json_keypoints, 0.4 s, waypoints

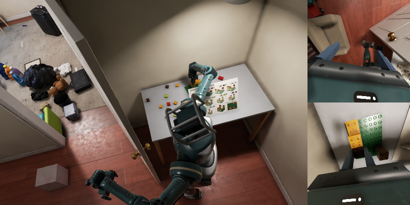R 95 -738 90, 0 1 -100, -52 85 1, 30. L 431 367 491, 0 0 -100, 0 -100 0, 110. Base. Camera -2 508 1625, 23 -52 -82, -97 -20 -14
{"right": {"points": [95.7, -739.0, 210.2, 108.5, -759.6, 90.0, 82.3, -716.6, 90.4]}, "left": {"points": [431.3, 367.1, 611.0, 431.4, 302.1, 491.0, 431.4, 432.1, 491.0]}, "base": [0.0, 0.0, 0.000]}

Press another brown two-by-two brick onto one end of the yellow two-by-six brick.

{"right": {"points": [95.7, -739.0, 205.1, 100.6, -746.7, 85.0, 90.2, -729.6, 85.2]}, "left": {"points": [431.3, 367.2, 611.1, 431.4, 302.2, 491.1, 431.3, 432.2, 491.1]}, "base": [-0.1, 0.0, 0.000]}
